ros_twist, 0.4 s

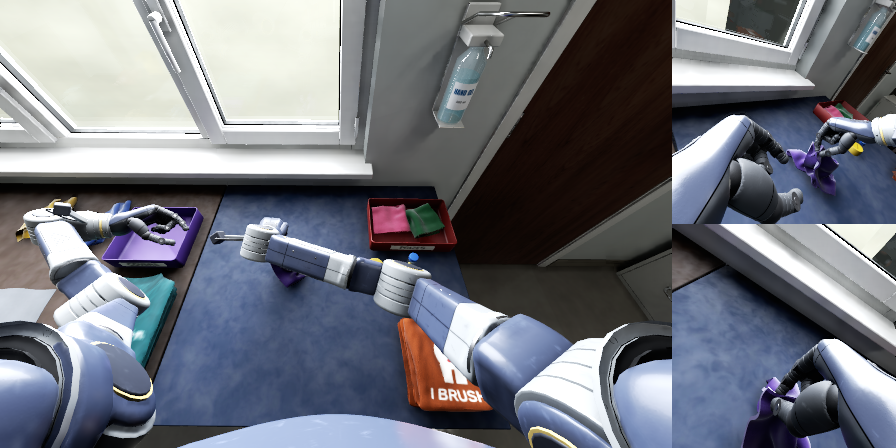R 487 204 120, 3 13 -99, 100 0 3, 0, tips 16 40 123, 17 56 124, 7 45 63, -10 43 56, -22 42 51. L 453 421 223, -30 -81 -51, -94 35 0, 19, tips 15 -23 124, 15 -71 126, 6 -43 74, -10 -40 66, -21 -39 60. Base. Head 0 54. Camera 107 3 754, 58 0 -81, 0 -100 0

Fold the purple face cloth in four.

right_twist: {linear: {x: -0.014, y: -0.047, z: 0.138}, angular: {x: 0.07, y: -0.03, z: 0.00}}
right_gripper: {position: 0.000}
right_thumb: {thumb_x: 0.000, thumb_y: 0.000, thumb_z: 0.000}
right_index: {index_x: 0.000, index_y: 0.000, index_z: 0.000}
right_middle: {middle_x: 0.000, middle_y: 0.000, middle_z: 0.000}
right_ring: {ring_x: 0.000, ring_y: 0.000, ring_z: 0.000}
right_little: {little_x: 0.000, little_y: 0.000, little_z: 0.000}
left_twist: {linear: {x: -0.014, y: -0.050, z: -0.012}, angular: {x: -0.03, y: 0.01, z: 0.03}}
left_gripper: {position: 0.019}
left_thumb: {thumb_x: 0.000, thumb_y: 0.000, thumb_z: 0.000}
left_index: {index_x: 0.000, index_y: 0.000, index_z: 0.000}
left_middle: {middle_x: 0.000, middle_y: 0.000, middle_z: 0.000}
left_ring: {ring_x: 0.000, ring_y: 0.000, ring_z: 0.000}
left_little: {little_x: 0.000, little_y: 0.000, little_z: 0.000}
cmd_vel: {linear: {x: 0.000, y: 0.000}, angular: {z: 0.000}}
head: {pan: 0.00, tilt: 0.00}
